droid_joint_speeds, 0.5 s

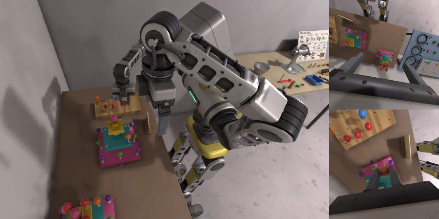R joints 88 63 -88 120 90 -90 -22, 375 -246 223, -2 1 -100, -98 20 2, 26. L joints 166 30 -130 78 148 -112 37, 345 209 606, 0 0 -100, 0 100 0, 110. Torso joints 464. Base. Camera 451 530 962, -27 -65 -71, -95 29 9

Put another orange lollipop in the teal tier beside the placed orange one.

[0.04, -0.46, -0.04, -0.10, -0.03, 0.01, 0.00, 0.79, 0.00, -0.01, 0.00, -0.01, 0.00, -0.01, 0.00, 0.00, -0.002, 0.000, 0.000, 0.000]
